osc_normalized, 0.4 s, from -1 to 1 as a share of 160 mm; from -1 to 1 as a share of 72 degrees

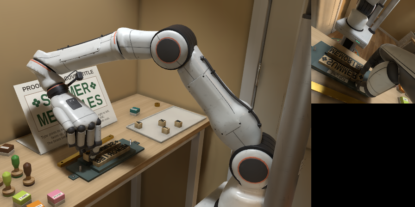R 510 195 47, -5 -4 -100, -100 -4 5, 9, tips 21 45 176, 22 87 178, 9 64 89, -14 61 79, -31 59 72. Base. Camera -209 731 571, 60 -71 -37, -75 -66 5

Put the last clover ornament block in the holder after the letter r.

[-0.001, -0.006, -0.024, 0.000, 0.000, 0.000, 1.00, 0.000, 0.000, 0.000, 0.000, 0.000, 0.000, 0.000, 0.000, 0.000, 0.000, 0.000, 0.000, 0.000, 0.000, 0.000, 0.000, 0.000, 0.000]
